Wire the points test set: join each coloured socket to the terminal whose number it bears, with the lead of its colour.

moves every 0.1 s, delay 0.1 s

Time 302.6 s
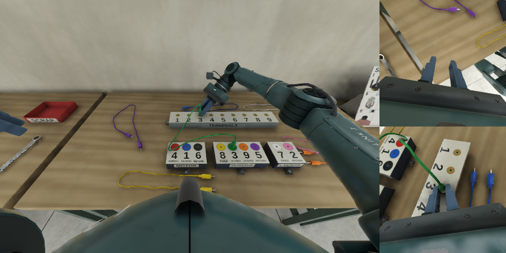C546 R511595361440571464449500586014e569548310 L396557303523594526574500433029e366548229 E500546

R501497500 L510500508494495498500
R506489502 L516501512490491497500
R512480503500501499500 L521502516487489496500
R521469503499506496500 L523503517486488496500
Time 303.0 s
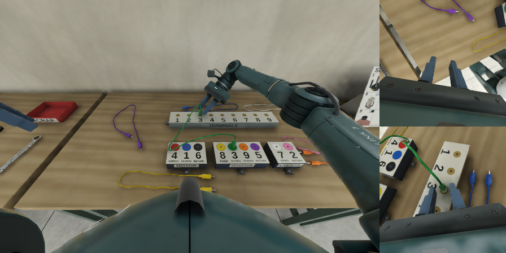C546 R514591362439571465450500586030e571546310 L402558308525596515581488443029e365538236 E500546

R529461500498511492500 L523503517486487496500
R535459495498514490500 L523503517486487497500
R537462490498515490500e545473484 L523504517486488497500
R540468485498516490500e547474478 L523505517486488498500
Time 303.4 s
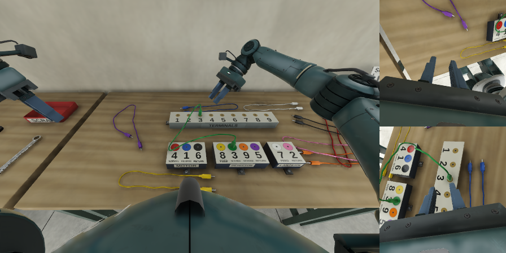C546 R525576361443577473464506593030e583538307 L411559314528596501588475460029e366529246 E500546

R541471480498517490500 L522506517486488499500
R542475476498517491500 L522507517486488500500e516477532
R542477474498517492500 L522507517486488500500
R543481472498517492500 L522508517485488500500
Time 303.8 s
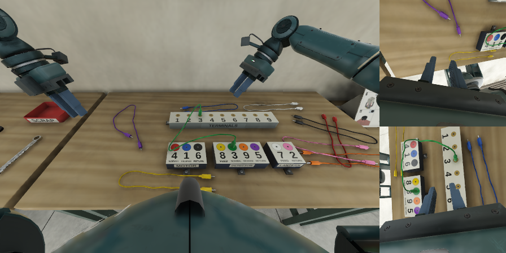C546 R543565353449584485490511599030e602529296 L420562321530594486593467482029e372518259 E500546

R542483470499518492500 L521511516485488501500
R542486469499518493500e534493458 L521512516485489502500
R542488468499518494500e531496456 L520513515486489502500e521502533
R542491467500518494500e528501455 L520515515485489503500e522507532
